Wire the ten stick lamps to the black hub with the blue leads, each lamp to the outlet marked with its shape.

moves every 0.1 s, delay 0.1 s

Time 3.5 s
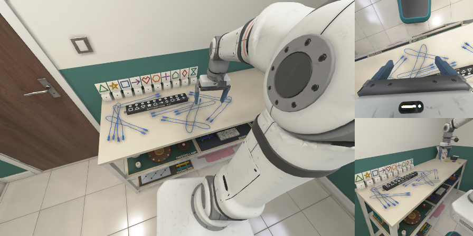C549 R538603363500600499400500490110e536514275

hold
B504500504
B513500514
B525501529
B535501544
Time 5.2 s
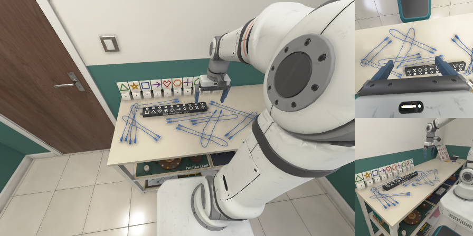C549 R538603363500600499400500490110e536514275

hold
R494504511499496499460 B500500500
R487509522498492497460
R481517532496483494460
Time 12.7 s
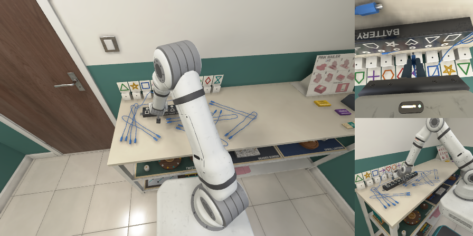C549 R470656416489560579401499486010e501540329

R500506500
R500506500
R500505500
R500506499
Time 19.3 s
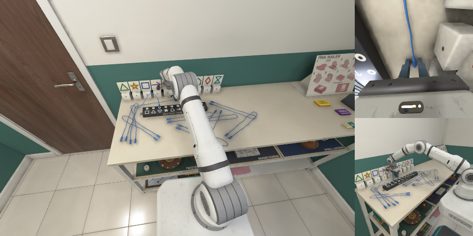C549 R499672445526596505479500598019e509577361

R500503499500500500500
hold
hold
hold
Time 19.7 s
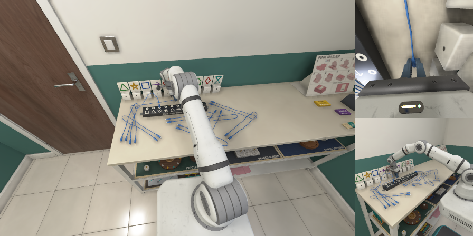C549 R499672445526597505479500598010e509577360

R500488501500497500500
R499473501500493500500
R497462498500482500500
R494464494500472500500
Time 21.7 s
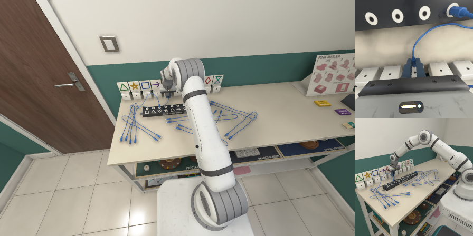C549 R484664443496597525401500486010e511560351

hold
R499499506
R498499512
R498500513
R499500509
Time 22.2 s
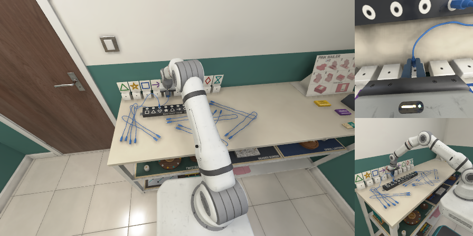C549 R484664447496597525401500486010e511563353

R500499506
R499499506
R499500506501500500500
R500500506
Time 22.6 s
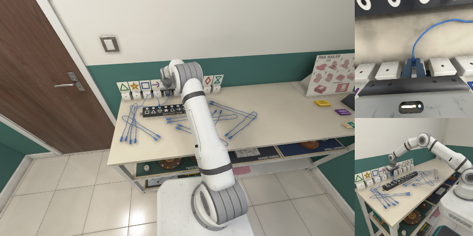C549 R483664449497597525401500486010e510565355

hold
R500500504
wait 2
R500500506
R499500509502500500500
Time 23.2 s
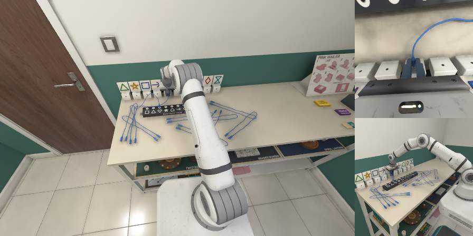C549 R483664450497597525401500486010e510566355

R499500512503500500500
R499500513
R499499511503500501500
R499499510
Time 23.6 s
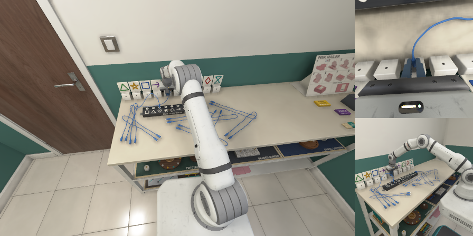C549 R483664451497597526401500486010e510567357

hold
hold
R500499504502500500500
R501500499500500500500
R501500498
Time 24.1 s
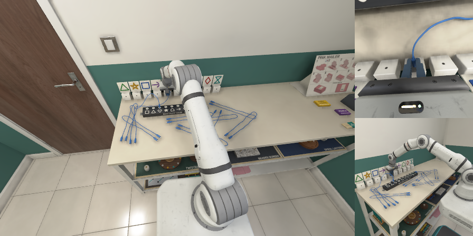C549 R483664451497597526401500486010e510566355

hold
hold
R501500498500500500510
R501500498500500500509
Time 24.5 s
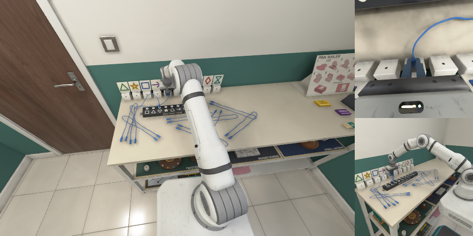C549 R483664451496596526401500486010e510566355

hold
hold
R500496499499501500500
R500485498499503501500
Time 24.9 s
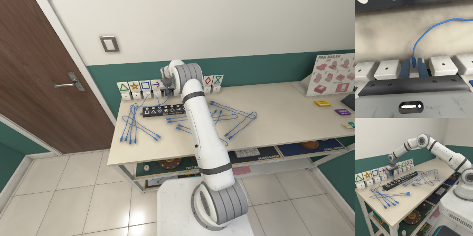C549 R483664450496597526401500487019e510566355

R502471497498506503500
R508461495495514507500
R516460494492522510500
R526466492491526513500
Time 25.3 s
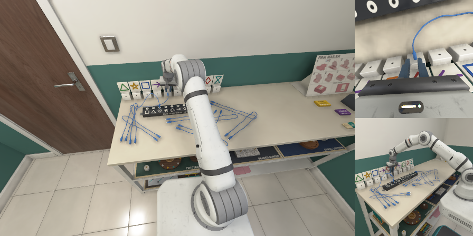C549 R486650449493598521400491505019e514560352

R535473490490527514500
R544480488490527513500
R550486488490527513500
R553490487491526512500
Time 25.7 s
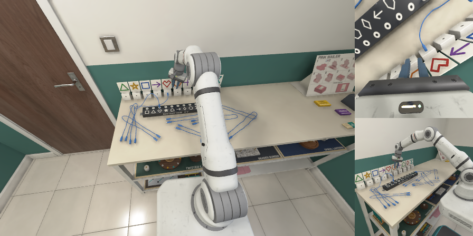C549 R502642444481597513413477543019e526553350

R556493486491525512500
R558495486492524512500
R558497486492524512500
R559499486492524511500
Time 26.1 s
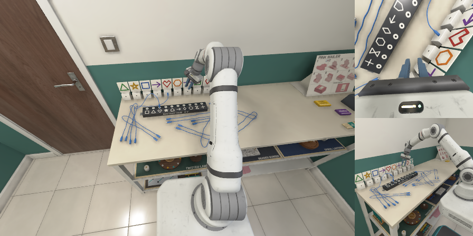C549 R525639439468594511437471572019e540548346

R558501486491524511500
R558503487491524511500
R557505487491524512500
R555507487491525512500
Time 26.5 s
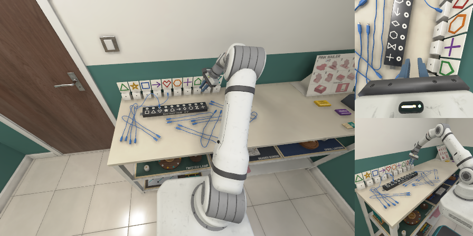C549 R546640434459590511466473590019e550548345

R552510488491526512500
R546515489491527513500
R540520491490528514500
R530527493490528514500
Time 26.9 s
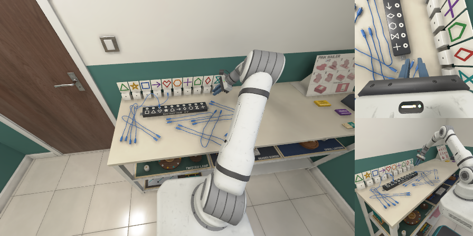C549 R567646429447583519511485598019e567551343

R520534496491527513500
R509539499493522510500
R502537501494516507500
R499524501497508503500
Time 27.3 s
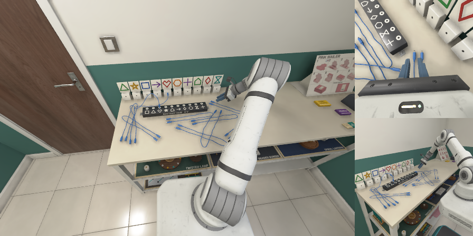C549 R573660429442577527542499591019e573558346

R499509500499503501500
R500500499
hold
hold
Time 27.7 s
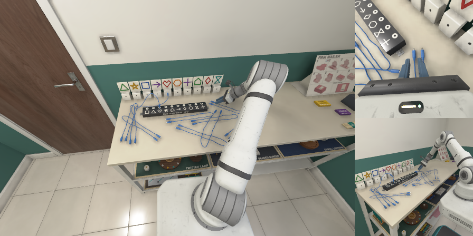C549 R572663428442577528544501590019e574559346

R491503504500501500500
R483507508
R481513508500501500500
R487516506
R494515503501501500500
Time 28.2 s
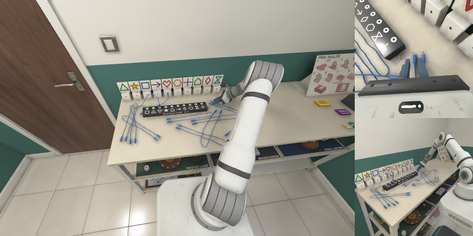C549 R567666431443577529546501589019e571561349

R498512501
R500509500
R500507499
hold
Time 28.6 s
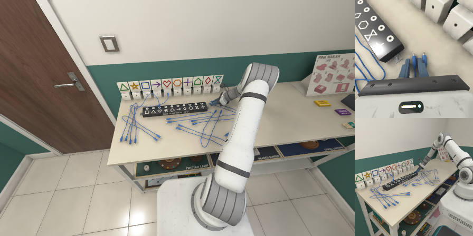C549 R566671432443576530546500589020e571564350

hold
R500503500499500500481
hold
hold
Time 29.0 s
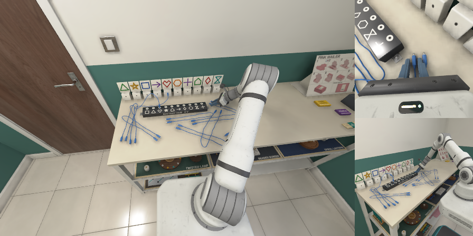C549 R566671432443576530546501589019e572564351

hold
hold
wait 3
R499491500501499497500
R499479500502497493500
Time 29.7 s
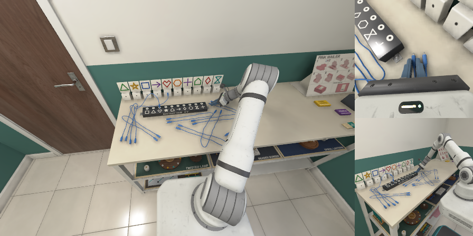C549 R566671432443576530546500589010e571563350

R498471499505491485500
R497474498508486478500
R496479499510483475500
R495482499510482474500
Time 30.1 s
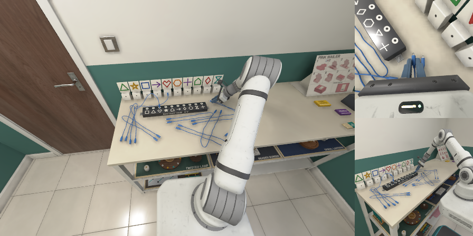C549 R565661431457585530532484593010e563551345

R494485498509481474500
R493487498509481475500
R491489498509480476500
R490489497509479476500
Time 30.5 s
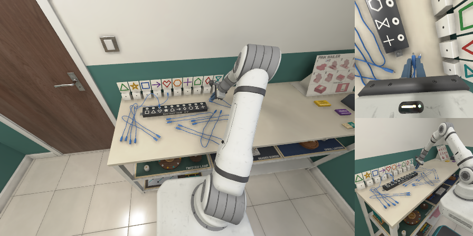C549 R563655431480592533497466594010e554543339

R489490497509478477500
R489491497509477478500
R489493497508477478500
R488493496509476479500
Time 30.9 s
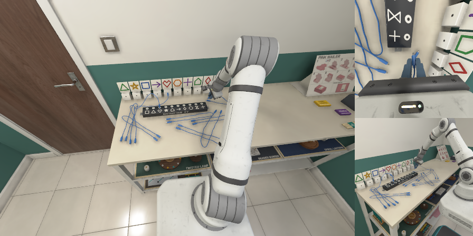C549 R559652430496591541462461584010e549538335

R487493496509476480500
R488493496509475481500
R488494497509475481500
R488495497510475482500
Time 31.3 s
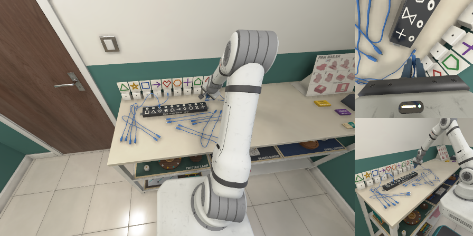C549 R554649428505585552427468560010e543534331

R488495497511474483500
R488496497511474484500
R489498497511473485500
R491501497511473486500
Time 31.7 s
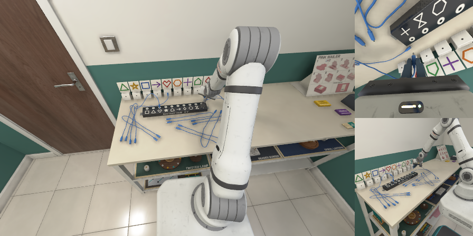C549 R549647427502574567403484520010e542532328

R494508498510476488500
R496514498508481491500
R498517499504489495500
R499514500502495498500
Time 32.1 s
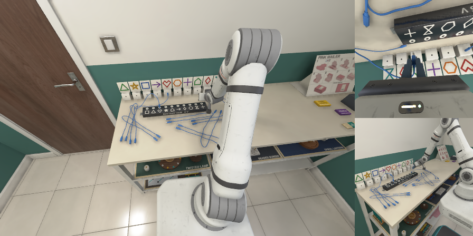C549 R546651426490565575401499488010e545535332

R500509500
hold
hold
hold
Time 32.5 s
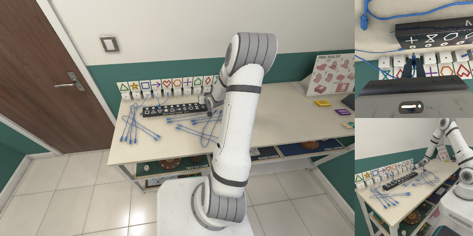C549 R546654426489565576401500486010e545536334

R501505500
R501510500
R501511500
R500508500
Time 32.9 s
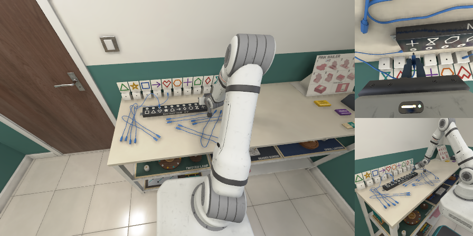C549 R546657426489565576401499486010e546538335

R500507500
R500507500
R500508500499500500500
R500510500
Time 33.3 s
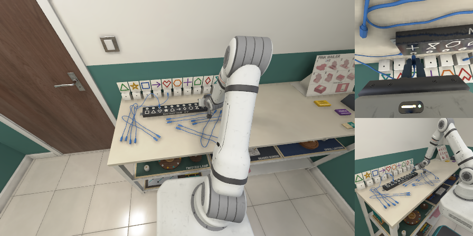C549 R546659426489564576401499486010e546539338

R500513500497500499500
R501516500
R501516500
R501514499
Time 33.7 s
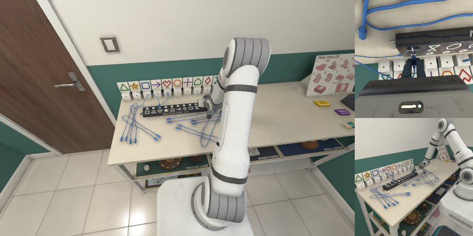C549 R546661427489564576401500486011e547541339

hold
hold
R501504499498501500500
R501500499499501500500
R501499499
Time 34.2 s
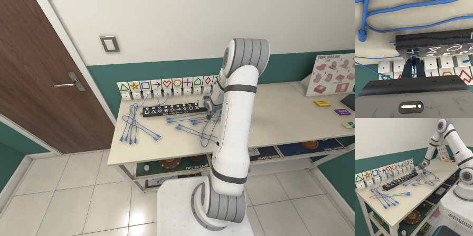C549 R546661426489564576401500486010e546540338

hold
hold
R501498499500500500510
R501498499500500500509
hold
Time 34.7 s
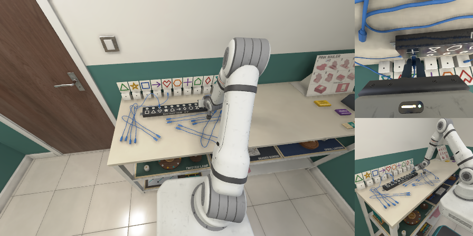C549 R546661426489565576401500486010e546540338

hold
R500496498499499498500
R501487495498498494500
R503482495495494487500
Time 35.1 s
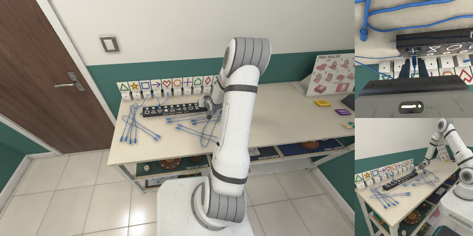C549 R547660425490565575401501486019e546538336

R504485500492489479500
R504493507489486475500
R504497510488485476500
R505497511487485478500
